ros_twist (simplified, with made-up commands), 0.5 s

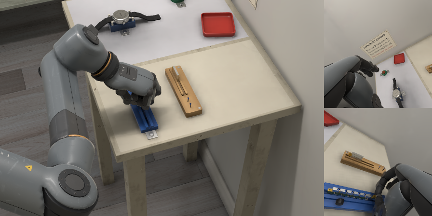R 564 -146 879, 7 -1 -100, 79 -61 6, 0, tips 17 38 107, 25 53 108, 6 45 64, -13 42 57. L 573 99 1173, 0 0 -100, -100 0 0, 96, tips 17 13 122, 29 -106 123, 6 -107 125, -18 -107 121. Base. Camera 163 -846 1798, 36 55 -76, 84 -55 0

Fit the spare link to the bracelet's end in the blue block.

right_twist: {linear: {x: 0.001, y: 0.001, z: -0.019}, angular: {x: 0.00, y: 0.00, z: 0.00}}
right_gripper: {position: 0.000}
right_thumb: {thumb_x: 0.000, thumb_y: 0.000, thumb_z: 0.000}
right_index: {index_x: 0.000, index_y: 0.000, index_z: 0.000}
right_middle: {middle_x: 0.000, middle_y: 0.000, middle_z: 0.000}
right_ring: {ring_x: 0.000, ring_y: 0.000, ring_z: 0.000}
left_twist: {linear: {x: 0.000, y: 0.000, z: 0.000}, angular: {x: 0.00, y: 0.00, z: 0.00}}
left_gripper: {position: 0.096}
left_thumb: {thumb_x: 0.000, thumb_y: 0.000, thumb_z: 0.000}
left_index: {index_x: 0.000, index_y: 0.000, index_z: 0.000}
left_middle: {middle_x: 0.000, middle_y: 0.000, middle_z: 0.000}
left_ring: {ring_x: 0.000, ring_y: 0.000, ring_z: 0.000}
cmd_vel: {linear: {x: 0.000, y: 0.000}, angular: {z: 0.000}}
